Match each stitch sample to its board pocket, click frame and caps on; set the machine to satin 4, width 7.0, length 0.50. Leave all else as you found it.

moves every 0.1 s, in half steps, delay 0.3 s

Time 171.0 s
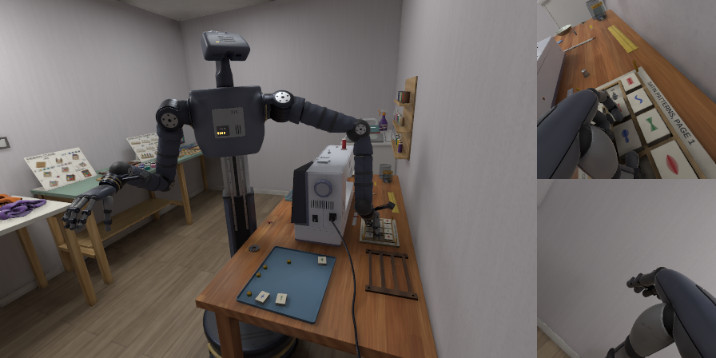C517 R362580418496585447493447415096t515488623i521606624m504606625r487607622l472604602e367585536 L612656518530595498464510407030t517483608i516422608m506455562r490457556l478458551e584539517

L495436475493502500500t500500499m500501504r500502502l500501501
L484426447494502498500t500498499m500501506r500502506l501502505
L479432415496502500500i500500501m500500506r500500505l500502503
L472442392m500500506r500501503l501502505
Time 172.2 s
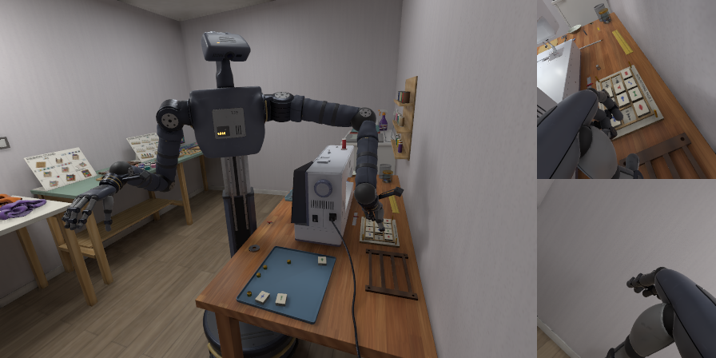C517 R362580418496585447493447415096t515488623i521606624m504606625r487607622l472604602e366585536 L594625472529595495470505405032t516485609i516421609m506456574r490459564l479461559e584528505

L402476420500470507500
L397486424500464507500
L392500431500458507500
L391512437497452508500
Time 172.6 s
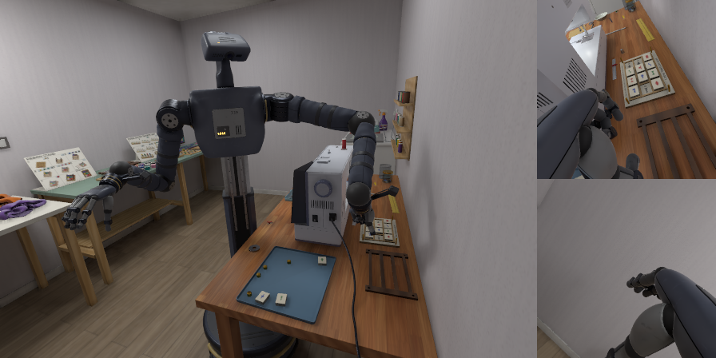C517 R362580418496585447493447415096t515488623i521606624m504606625r487607622l472604602e366585536 L577618456527596500486504401032t516485609i516421609m506456574r490459566l479461559e578529494

L391526444496446509500
L391538451495442511500
L391548458492438512500
L391554463491436511500
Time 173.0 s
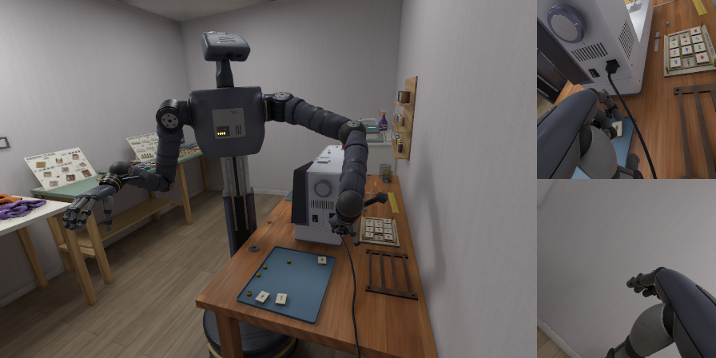C517 R362580418496585447493447415096t515488623i521606624m504606625r487607622l472604602e366585536 L550620441519598508524503403032t516485609i516421609m506456574r490459566l479461559e562538477

L391558466490436508500
L391558466490436508500
L392558464488436507500
L394558465487436506500
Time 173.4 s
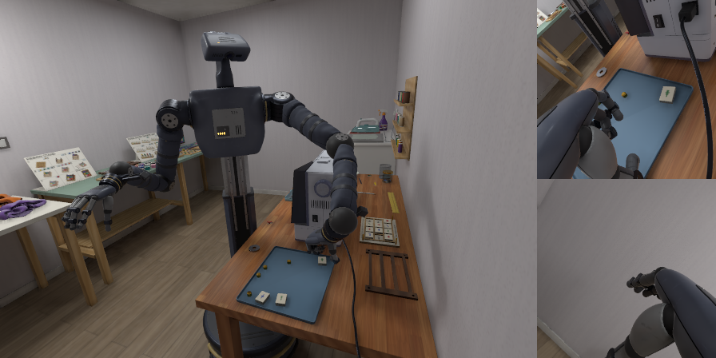C517 R362580418496585447493447415096t515488623i521606624m504606625r487607622l472604602e366585536 L526631432508599510564502424032t516485609i516421609m506456574r490459566l479461559e551547472

L399556468486438503500
L409554472488444504500
L438554482491462503500
L470552490493482500500
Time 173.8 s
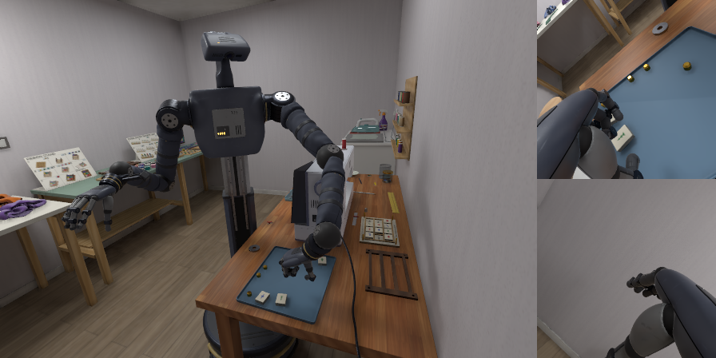C517 R362580418496585447493447415096t515488623i521606624m504606625r487607622l472604602e366585536 L503643424501600505592501461032t516485609i516421609m506456574r490459566l479461559e543556473

L492534495496494500500
L498514499
hold
L502500501498500499500
